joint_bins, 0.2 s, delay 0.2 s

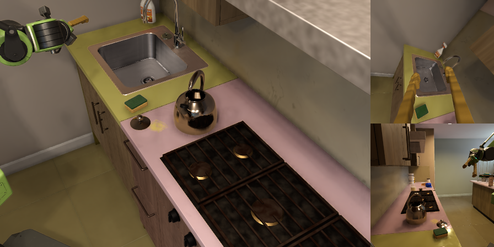R joints 38 -1 135 63 61 55, 598 -172 415, 85 33 -41, 52 -52 68, 60. Torso joints 334. Camera -350 -1025 1069, 67 32 -67, 42 -91 -1

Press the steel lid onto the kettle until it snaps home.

121 137 126 93 136 77 159 128
